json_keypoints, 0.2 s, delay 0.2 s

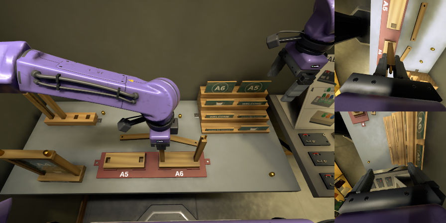R 468 -347 302, 0 0 -100, 100 0 0, 94. L 340 12 186, 0 0 -100, 100 0 0, 22. Head -1 54. Camera 122 -3 655, 58 -1 -81, -2 -100 0
{"right": {"points": [467.6, -347.2, 421.7, 411.0, -346.9, 301.5, 525.0, -347.4, 301.9]}, "left": {"points": [340.4, 12.4, 306.5, 361.0, 12.3, 186.5, 319.5, 12.4, 186.5]}, "head": [-0.016, 0.951]}

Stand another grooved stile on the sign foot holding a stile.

{"right": {"points": [468.1, -346.0, 421.9, 411.5, -345.8, 301.8, 525.5, -346.5, 302.1]}, "left": {"points": [339.8, 11.0, 302.6, 373.0, 11.2, 182.8, 307.5, 11.4, 182.5]}}
